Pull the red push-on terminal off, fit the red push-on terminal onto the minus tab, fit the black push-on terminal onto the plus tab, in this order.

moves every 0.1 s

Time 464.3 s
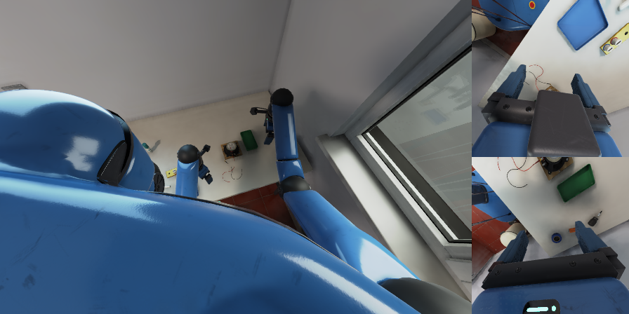C563 R539660365495600506506495600094e550628287 L461684320502600503422500563094e456646242

L500500500500500500496
R502506502501504503500 L503501503501504502500
R505515505502509507500 L507504508501510504489
R508522508502513510500 L512507514502518508500
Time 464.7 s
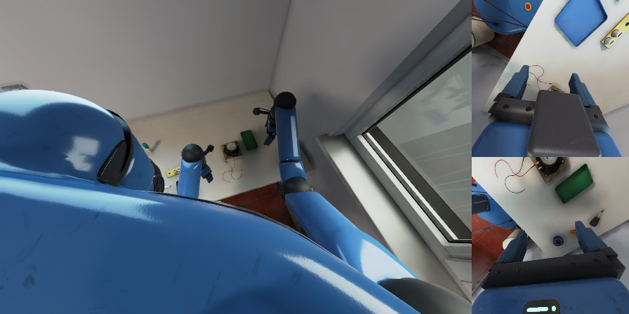C563 R541665367489599508516494599094e552629286 L463685323498600504430495571083e455647243

R510526510503515512500 L516509521504526511492
R511528510503516513500 L519511525504531513500
R510528510504517513500 L521512527504533514493
R510527511504517513500 L522513527505533514500
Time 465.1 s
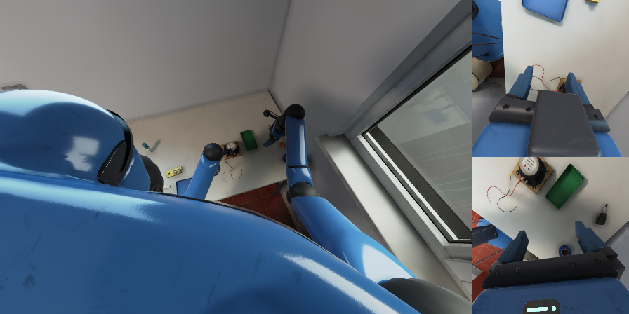C563 R545677371473595517541495591094e557632283 L471690334481597516473480594068e450649252

R510527510504516513500 L522514527505533514492
R511526510504516513500 L521515526504534514500
R511527510504517513500 L521517526503534515493
R511527511504517513500 L521519526503533516500
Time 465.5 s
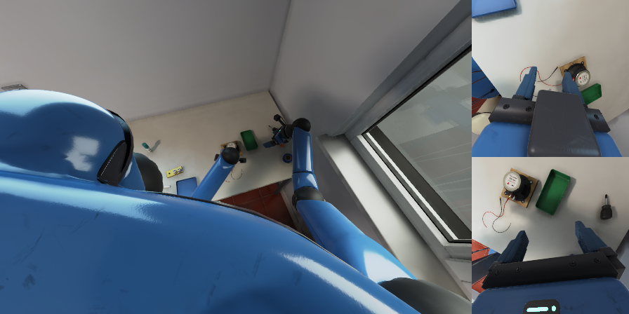C563 R550689377460586531563501577094e562634280 L481698346472590533529475592053e451650261

R511527511503517513500 L521520525503533515494
R512526511503517513500 L520521525503534515500
R512526512504516512500 L521522525503534516494
R511524511504515511500 L521522523503532516500
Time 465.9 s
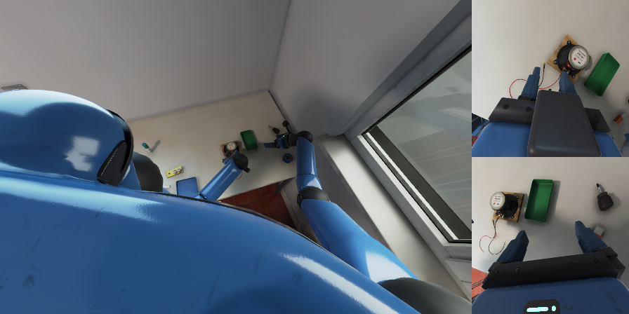C563 R554700381454578544578511562094e566634279 L489706356472582550572484568041e454651267

R510522510503514511500 L520521522503530515496
R507515506502510507500 L517518519503526512500
R504506503 L513513514502520509500
R500501500501501500500 L507507508501512505500
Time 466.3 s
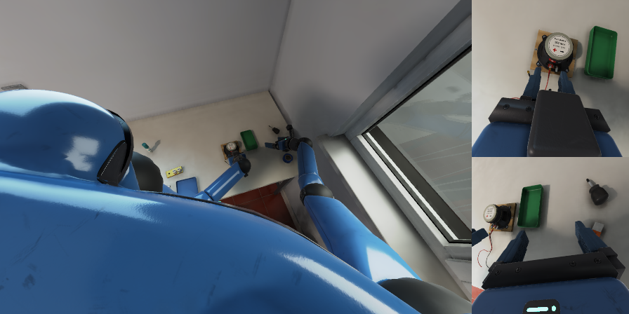C563 R558707384453571553585518550094e569632282 L498715365479575563595500532037e457651270

L502503503500505501500
R499499499500500500500 L499501500500501500500
hold
L499500499500500500490
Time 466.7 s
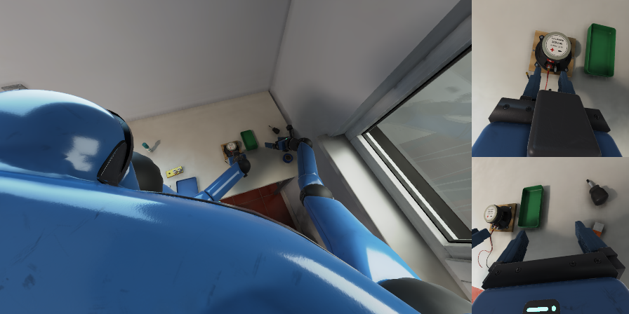C563 R558706384453571553585518550094e569632282 L498715366480574564595500530037e458651271

L499503501
L498508504500500500480
L496512505
L496514505500500499496
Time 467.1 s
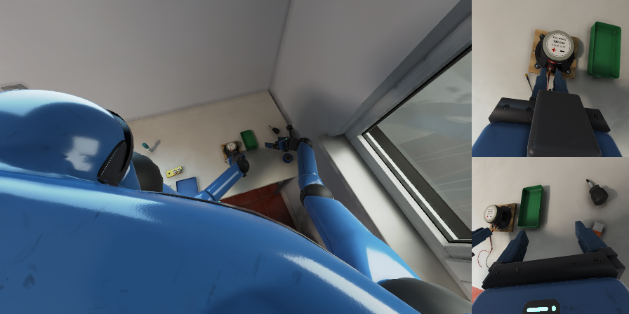C563 R558706384453571553585518550094e569632282 L497719367480574564596500530013e458651272

L498512505
L499508504500500500500
L499505502
L499503501
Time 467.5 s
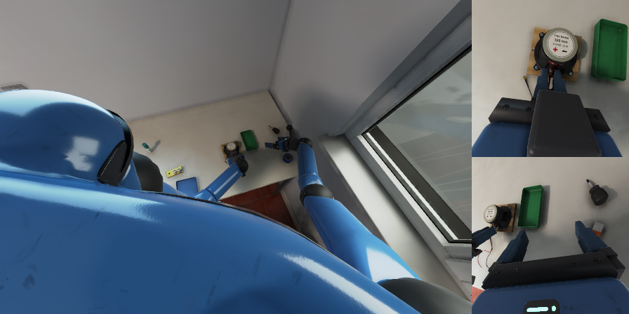C563 R558706384453571553585518550094e569632282 L496723369480575564596500530013e460651273

L500501500
hold
L500500499500500500487
hold
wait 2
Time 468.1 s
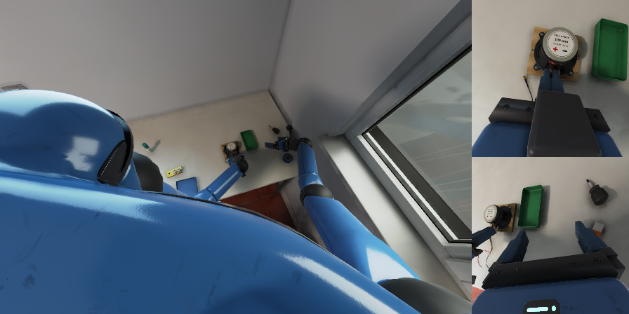C563 R558706384453571553585518550094e569632282 L496723369480574564596500530003e460651274

hold
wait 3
L500499498
L501499495
L502498492
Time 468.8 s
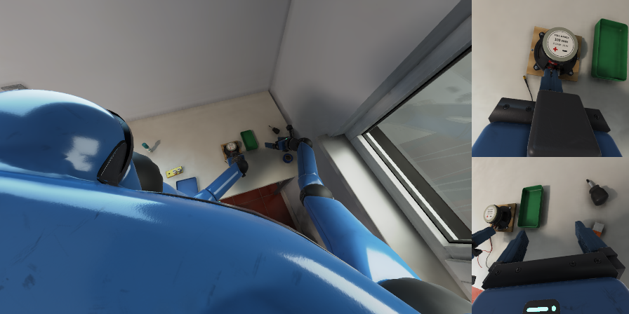C563 R558707384453571553585518550094e569632281 L496723368480574564596500530002e460651273

L502497489
L503496486
L504496485
R500499498 L502497491
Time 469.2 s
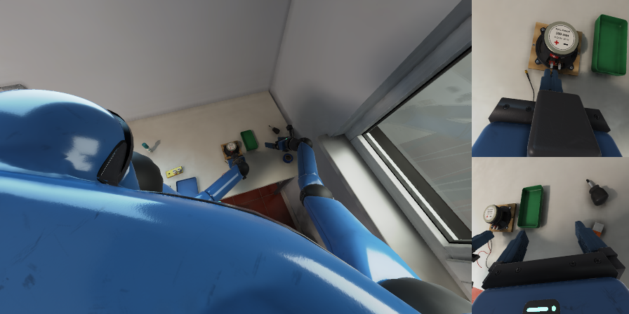C563 R558706384453571553585518550094e569632281 L497722364480574564596500529002e458651271

hold
R499500502 L500501501
hold
hold
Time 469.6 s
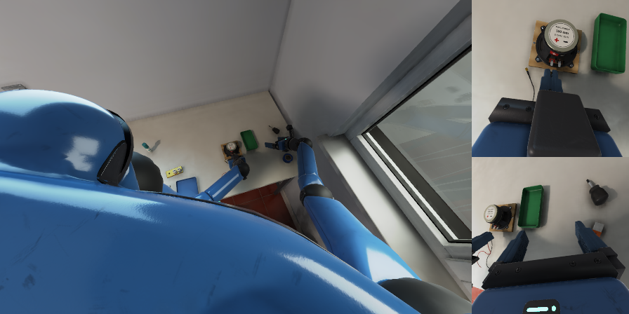C563 R558706384453571553585518550094e569632281 L498722364480575564596500530002e458651271

hold
hold
hold
R500500500
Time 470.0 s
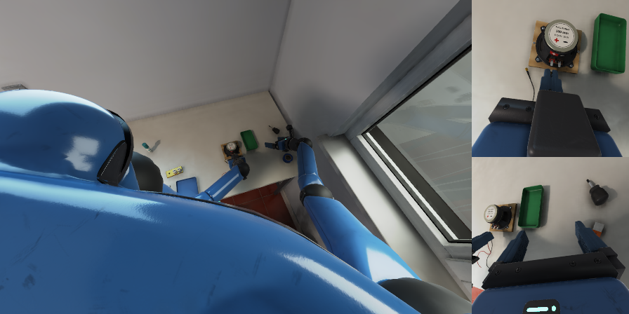C563 R558706384453571553585518550094e569632282 L498722364480574564596500530002e458651271

hold
hold
L500499500
L503499501
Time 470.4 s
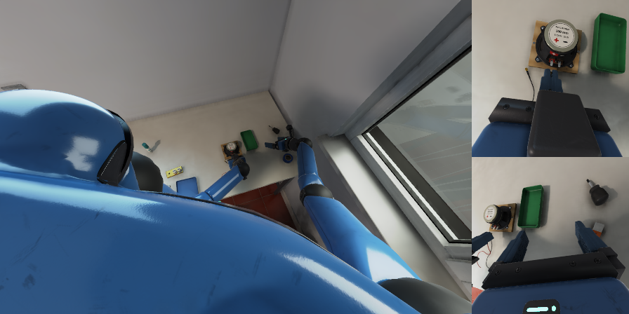C563 R558707384453571553585518550094e569632282 L498722364480575564596500530002e458651271

L507500503
L509500506
L508500508
L504501506
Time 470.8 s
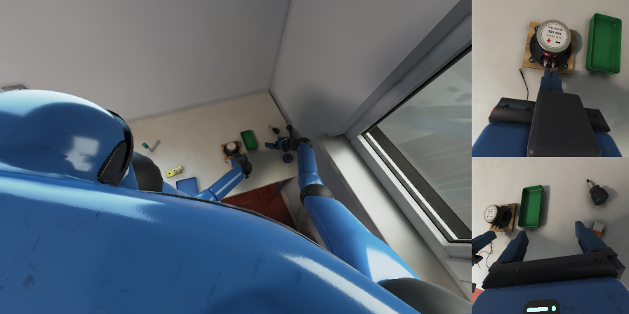C563 R558706384453571553585518550094e569632282 L501722366480574564596500530002e461651274

hold
hold
R500499499
hold
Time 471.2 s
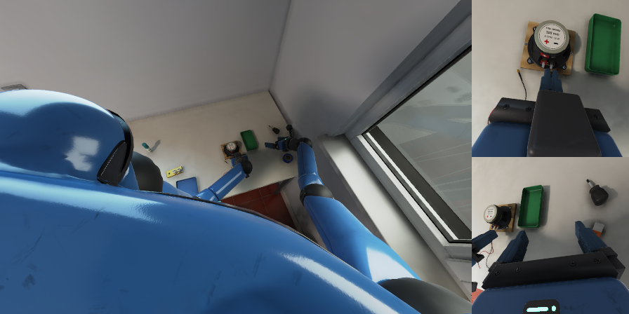C563 R558706384453571553585518550094e569632282 L501722367480575564596500530002e461651275

hold
L500501503
L499501505
L499501505
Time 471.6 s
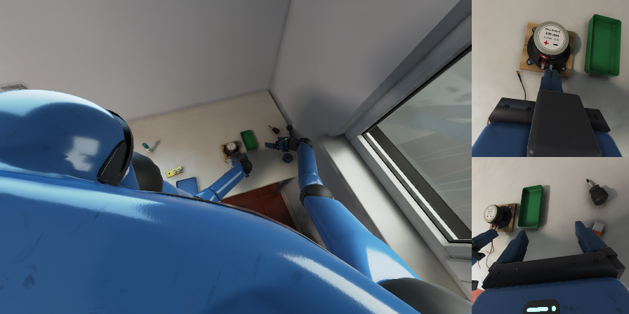C563 R558706384453571553585518550094e569632282 L501723368480574564596500530002e462651275

L498501505
L498501506501500500500
L498501508
L498502510
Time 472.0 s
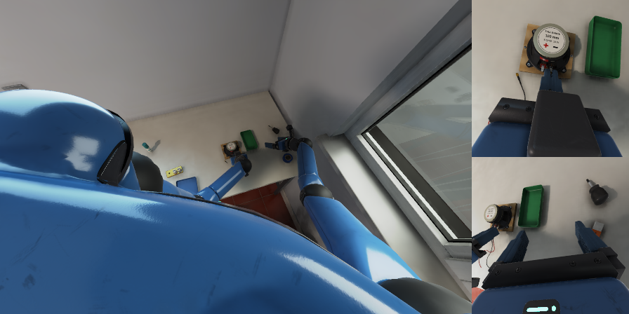C563 R558706384453571553585518550094e568632283 L500723370480574564595500530002e462651277

L498502511
L498502510
L498502509502500500500
L498501508
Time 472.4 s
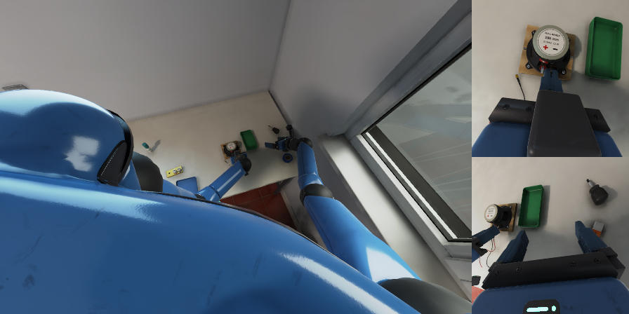C563 R557706384453571553585518550094e568632283 L500723371480574564595500530002e463651278

R500501501
hold
L499501507
L500500503500500500500
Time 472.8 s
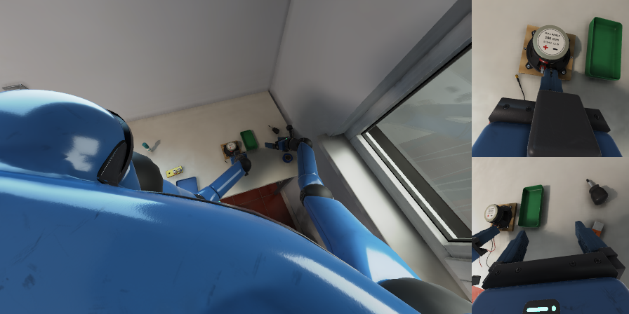C563 R557706384453571553585518550094e568632283 L500723371480574564595500530002e462651278

L500499498
L500499498500500500500
R500499500 L500499498
L500499498
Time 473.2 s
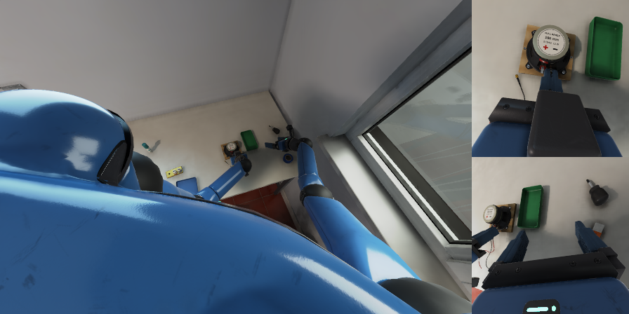C563 R558707384453571553585518550094e569632281 L500723369480575563596500530002e462651276

R500499498 L501499497
hold
L500500500500500500500
hold
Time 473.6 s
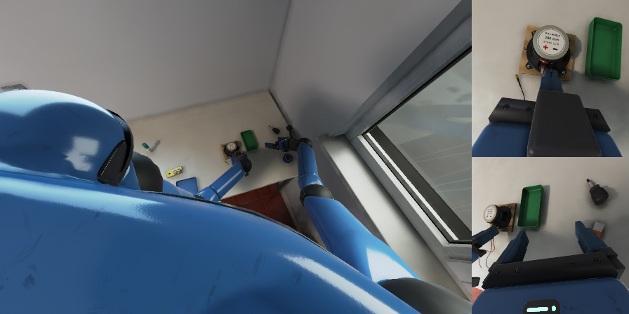C563 R558707384454571553585518550094e569632281 L501723369480574564595500530002e463651276

R500499500
hold
hold
R500500500
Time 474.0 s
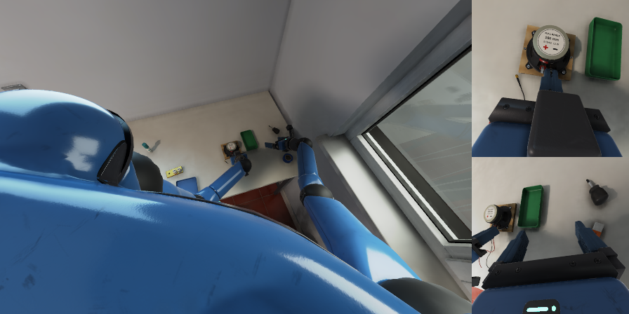C563 R558706384453571553585518550094e569632282 L500723370480574564595500530002e463651276

hold
hold
L500500500500500500512
hold
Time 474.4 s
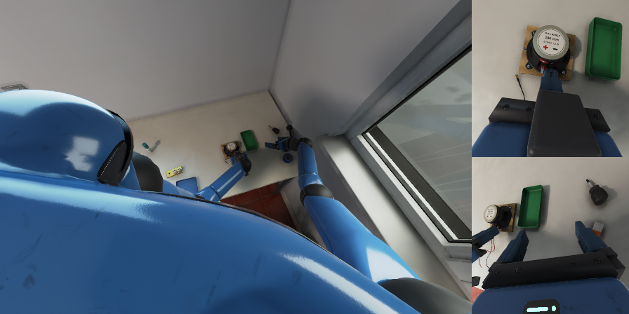C563 R558706384453571553585518550094e569632282 L500723370480574564595500530002e463651277

hold
hold
hold
L501494498
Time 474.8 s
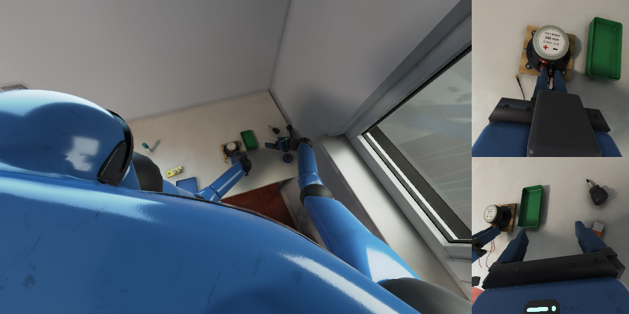C563 R558706384453571553585518550094e569632282 L500723370480574564595500530014e463651276

L502485495
L499482492497498498500
L495484492493495496500
L493490493490492494500
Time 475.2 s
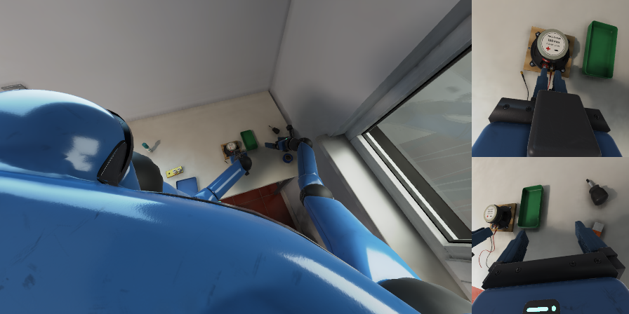C563 R558706384453571553585518550094e569632282 L500716367480578559594499533014e460651274

L492497493488490493503
L491501494488490492500
L492503495488490492500
L492503495488490492500
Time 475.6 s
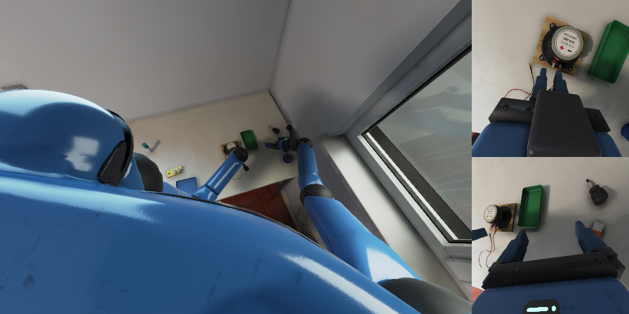C563 R558706384453571553585518550094e569632282 L496716364483590541588495548017e461651275

L491503494487490493500
L491504493487491493500
L492505494488491492500
L491507494488490492500
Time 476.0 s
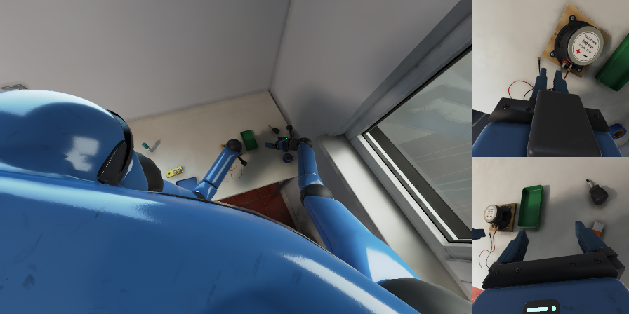C563 R558706384453571553585518550094e569632282 L492718362490597521579495561017e462651279

L490510494488490493500
L491511494488491493500
L492511495490492494500
L494508496494494496500
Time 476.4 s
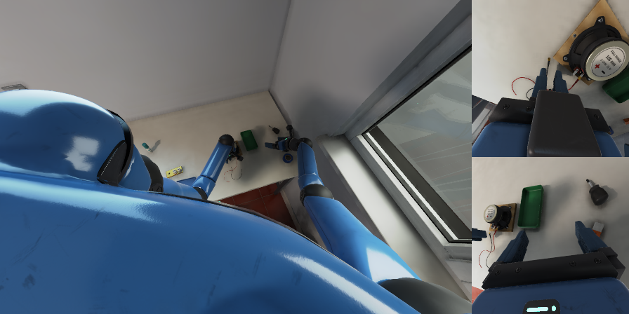C563 R558706384453571553585518550094e569632282 L488723359499600503569499572017e462650284

hold
L500500499499500500500
hold
L500500500500500500495
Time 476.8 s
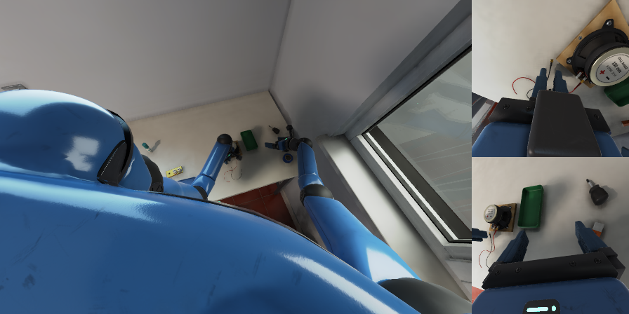C563 R558706384453571553585518550094e569632282 L488724359500600500568500573017e462650285

L499504500
L499511500
L500513500
L500512500
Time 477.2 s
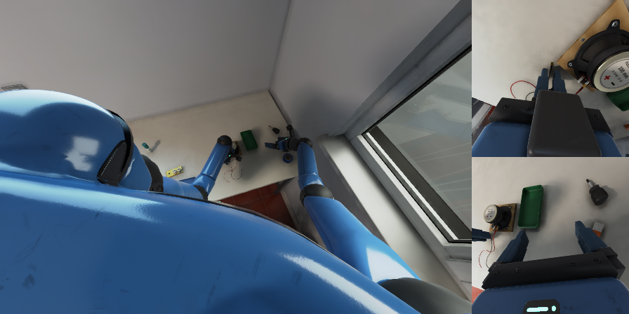C563 R558706384453571553585518550094e569632282 L488728359500600500568500573012e462650285

L500509500
L500506500
L500504500
hold
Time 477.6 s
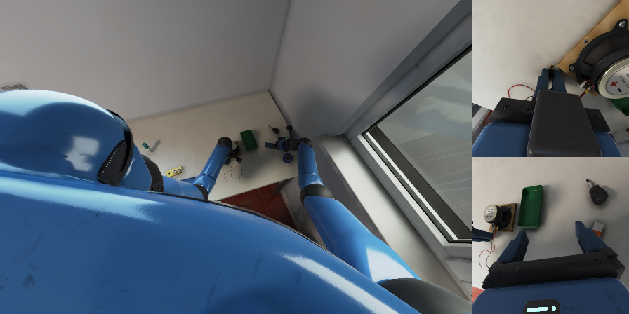C563 R558706384453571553585518550094e569632282 L488731359500600500568500573012e463650286

hold
hold
L500502500500500500488
hold
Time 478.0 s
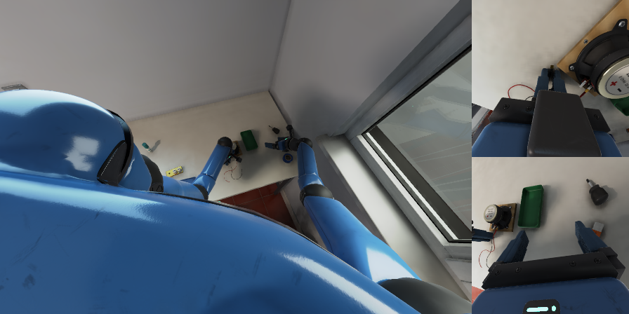C563 R558706384453571553585518550094e569632282 L488731359500600500568500573012e463650286

hold
hold
hold
hold
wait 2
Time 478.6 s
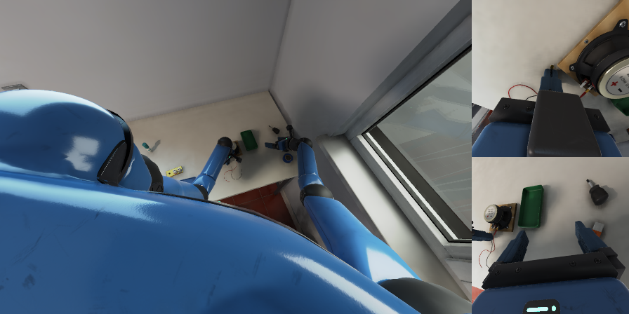C563 R558706384453571553585518550094e569632282 L488731359500600500568500573002e463650286

L501494501
L502485501500501500500
L505479501498505499500
L507479500496509498500
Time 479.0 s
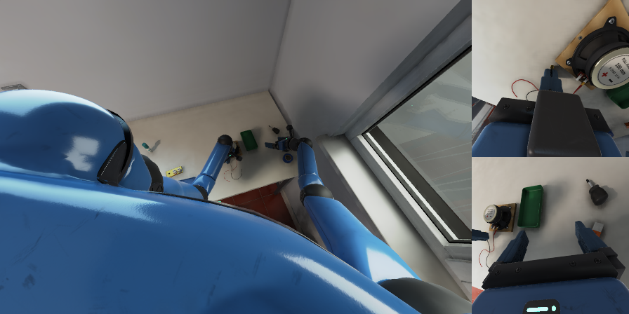C563 R558706384453571553585518550094e569632281 L489725359501600499570500571002e463650285

L509484500494511497500
L510491501494513496500
L510495501494515495500
L509497501493515496500
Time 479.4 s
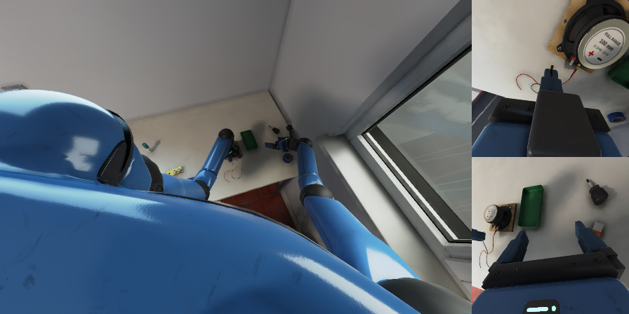C563 R558706384453571553585518550094e569632282 L493720359505599490583501555002e464649291

L508498500493514496500
L509498500494514496500
L508500502494514496500
L508502504494512497500
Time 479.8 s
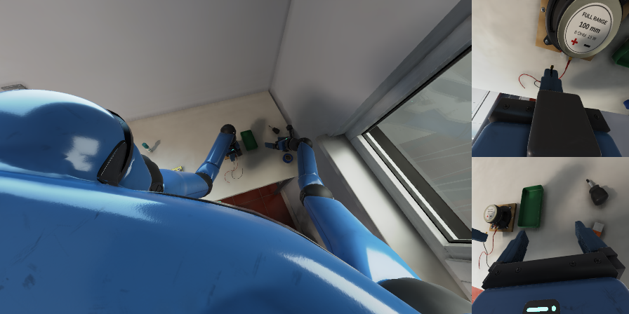C563 R558706384453571553585518550094e569632282 L496720359507598480592501538002e467646298

L505504506497507498500
L502505506
L501504504
L500502501
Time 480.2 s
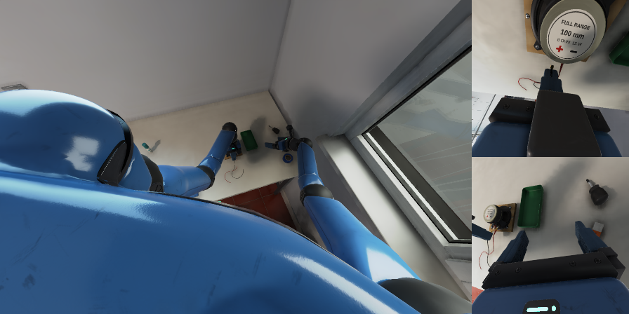C563 R558707384453571553585518550094e569632281 L498722362508596475596500530002e469644303

hold
L500500500
hold
hold
hold
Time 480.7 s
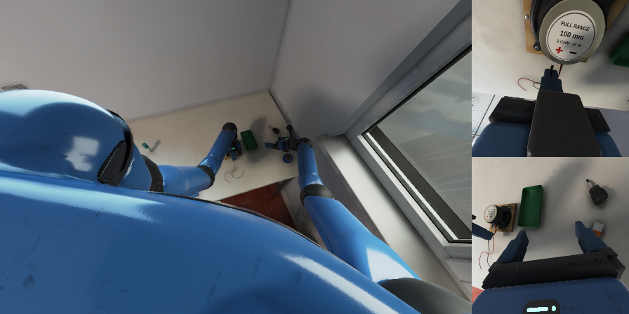C563 R558706384453571553585518550094e569632281 L498722362508597475595500530002e469644304

hold
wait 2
L499501502
L498502504
L498501506
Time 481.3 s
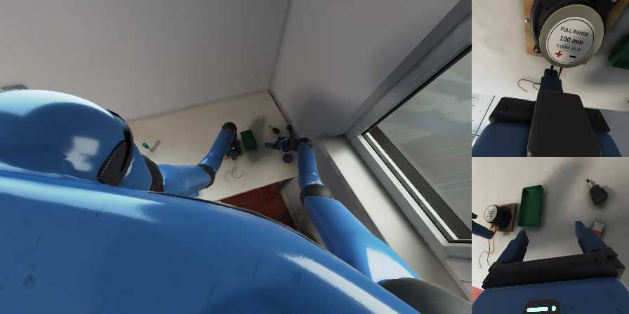C563 R558706384453571553585518550094e569632282 L498723363508597475595500530002e469644305

L498500507501500501500
L498500507502500501500
L498501509
L497501512503500500500
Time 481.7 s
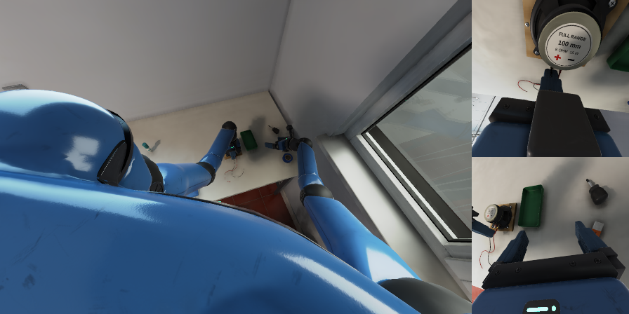C563 R558706384453571553585518550094e568632283 L497723365508597475595500530002e469643308

L497501513
hold
L498500510503500501500
hold
hold
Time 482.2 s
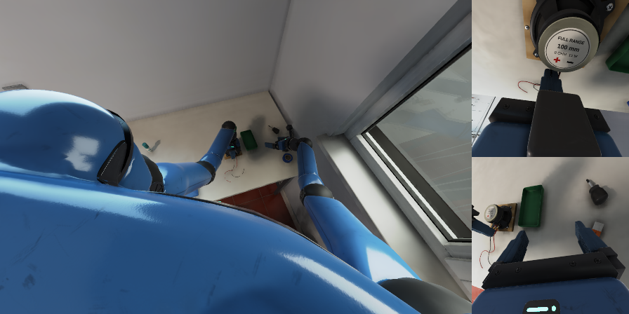C563 R557706385453571553585518550094e568632283 L497723366508597475596500530002e469642309

L498500507
L499500504501500500500
L500500501500500500500
L501500498500500500500
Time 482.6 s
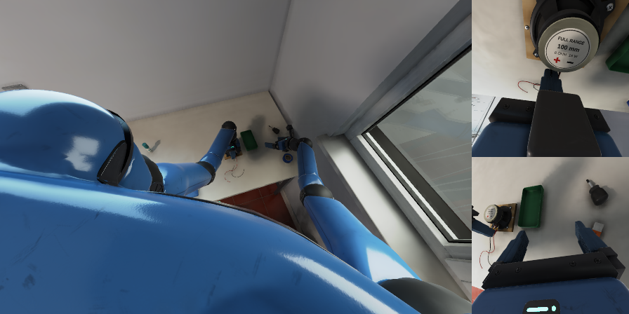C563 R558706384453571553585518550094e569632282 L497723365508596475596500530002e469643307

L500500498500500500500
L500500498
R500499500
R500499499 L501500497
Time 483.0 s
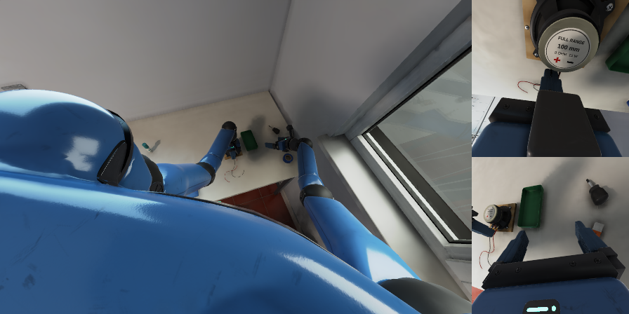C563 R558706384454571553585518550094e569632281 L497723365508597475596500530002e469643306

hold
R499500500 L500500497
hold
hold
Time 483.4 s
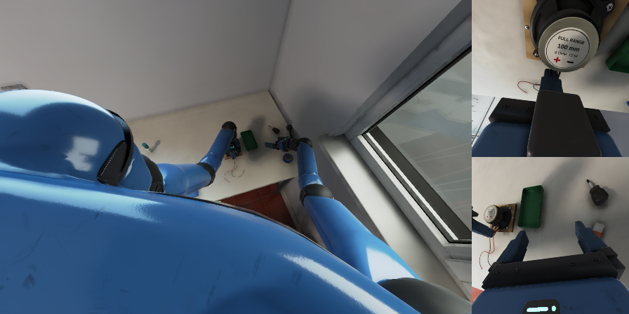C563 R558706384453571553585518550094e569632281 L497723364508597476595500530002e469643306

L500499499500500500500
R500500499
hold
R501499499
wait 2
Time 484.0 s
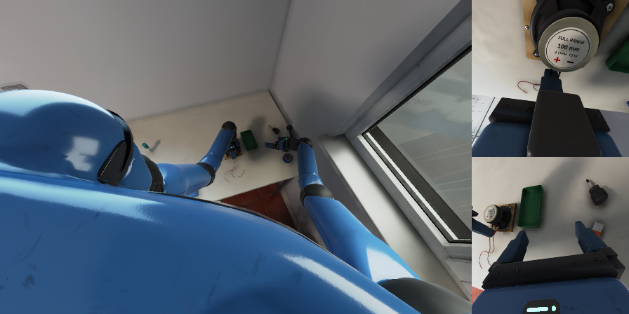C563 R558706384453571553585518550094e569632281 L497723365508597476595500530002e469643306

hold
hold
L500499500500500500510
L500499500500500500506
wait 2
L500500500500500500503
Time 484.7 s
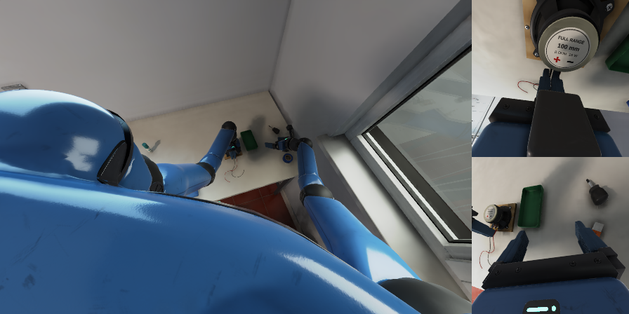C563 R558706384453571553585518550094e569632282 L497723365508597476595500530007e469643306

L500495498
R499500500 L501488495499500500516
L503481491501500501500
L504477488506500502510
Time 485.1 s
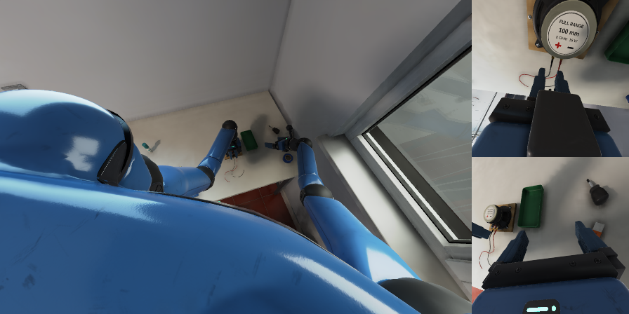C563 R558707384453571553585518550094e569632281 L498717362507597478595500530029e468644302

L503480488510500503500
L502486490513500504507
L502490492515500505500
L502491493516500505507
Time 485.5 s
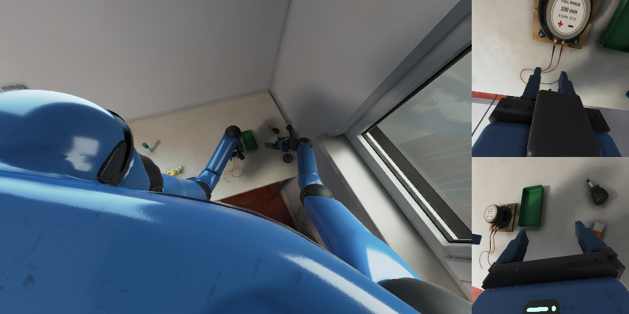C563 R558706384453571553585518550094e569632282 L499711358500600498595500530044e466649289

L502491493516500505500
L502490493516500505507
L502490493516500505500
L502490492516500505508
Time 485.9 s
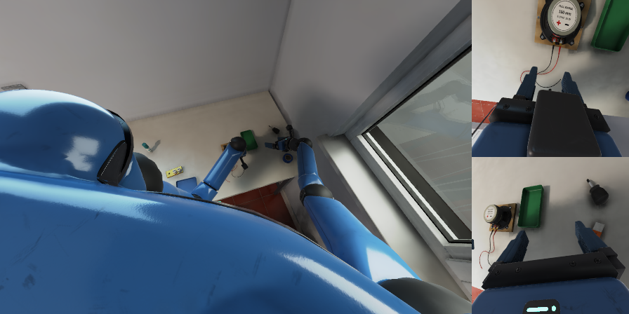C563 R558707384453571553585518550094e569632282 L500706355493597523596500530058e461651276

L502489492516500505500
L502489493516500505506
L503489493515500504500
L503490493514500504500
